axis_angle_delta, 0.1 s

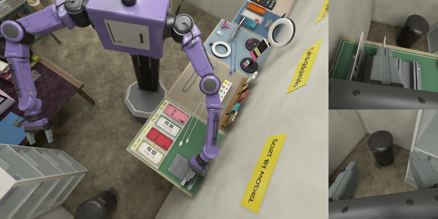R 664 -419 112, 80 22 -56, 26 -97 0, 85. L 726 419 80, 74 -36 -57, -41 -91 4, 0. Base. Camera 660 230 978, -33 -1 -95, -16 99 5

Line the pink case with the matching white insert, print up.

right position: 0.0 0.0 0.0
left position: 0.0 0.0 1.5; rotation: 0.35 -0.48 0.80 0.2; gripper: 0.0
base: 0.0 0.0 0.0
